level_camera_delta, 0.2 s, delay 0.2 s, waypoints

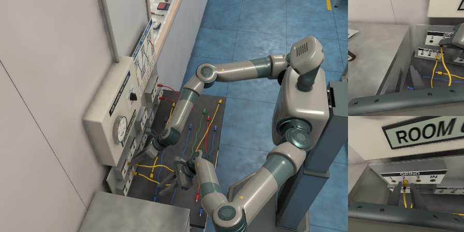R -255 1305 854, -74 68 -5, 22 32 92, 30. L -111 1283 681, -70 71 -13, -17 1 98, 30. Base. Camera 1515, -3 75 66, 100 4 0

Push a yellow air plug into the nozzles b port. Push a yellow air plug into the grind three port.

R522486587504527494500 L500500500 B500500500
